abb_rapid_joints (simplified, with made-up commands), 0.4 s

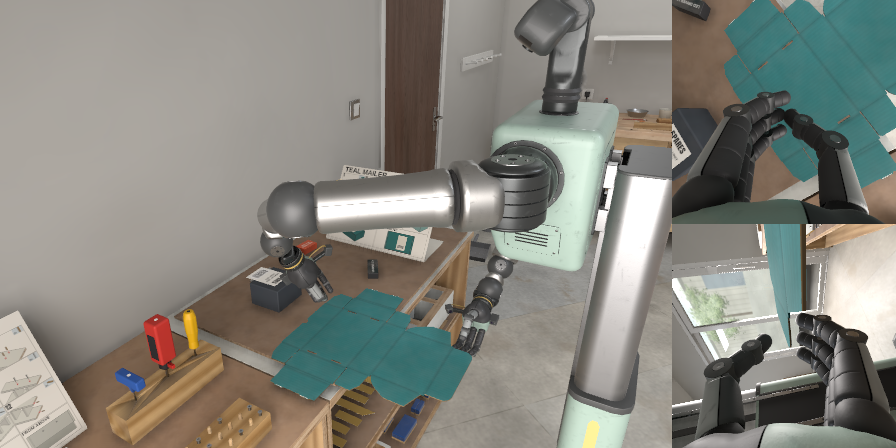R joints 18 54 -94 95 -1 40 -165, 210 -59 839, -1 99 -16, -1 -16 -99, 28, tips 0 -24 145, 23 22 147, 0 22 147, -23 22 147. L joints 88 34 -112 82 -49 28 101, 550 102 971, -17 -50 -85, -76 61 -21, 0, tips 0 9 145, 23 -2 146, 0 -6 147, -23 -2 146. Torso joints 865. Base. Camera -88 993 1654, 50 -77 -40, -84 -54 -3
T_ROB_R: MoveAbsJ [18.5,54.0,-93.7,94.6,-1.2,40.4,-164.9], v10, fine, tool0;
T_ROB_R: g_MoveTo 28.0;
T_ROB_R: Set_thumb [0.0,-23.5,144.5];
T_ROB_R: Set_index [23.0,22.2,146.8];
T_ROB_R: Set_middle [0.0,22.2,146.8];
T_ROB_R: Set_ring [-23.0,22.2,146.8];
T_ROB_L: MoveAbsJ [87.5,34.2,-112.0,81.9,-49.0,28.5,100.7], v10, fine, tool0;
T_ROB_L: g_MoveTo 0.0;
T_ROB_L: Set_thumb [0.0,8.6,144.7];
T_ROB_L: Set_index [23.0,-2.2,145.8];
T_ROB_L: Set_middle [0.0,-5.8,147.4];
T_ROB_L: Set_ring [-23.0,-2.2,145.8];
Set_torso [865.4];
Set_base [0.0,0.0,0.0];

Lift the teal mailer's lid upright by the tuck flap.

T_ROB_R: MoveAbsJ [18.0,49.5,-93.6,93.7,-0.9,36.6,-164.7], v100, fine, tool0;
T_ROB_R: g_MoveTo 28.6;
T_ROB_R: Set_thumb [0.0,-23.9,144.6];
T_ROB_R: Set_index [23.0,22.5,146.9];
T_ROB_R: Set_middle [0.0,22.5,146.9];
T_ROB_R: Set_ring [-23.0,22.5,146.9];
T_ROB_L: MoveAbsJ [81.6,20.6,-111.6,66.4,-49.8,34.2,101.9], v200, fine, tool0;
T_ROB_L: Set_thumb [0.0,6.5,143.8];
T_ROB_L: Set_index [23.0,-2.4,145.9];
T_ROB_L: Set_middle [0.0,-2.0,145.5];
T_ROB_L: Set_ring [-23.0,-2.4,145.9];
Set_base [-0.1,0.1,0.0];
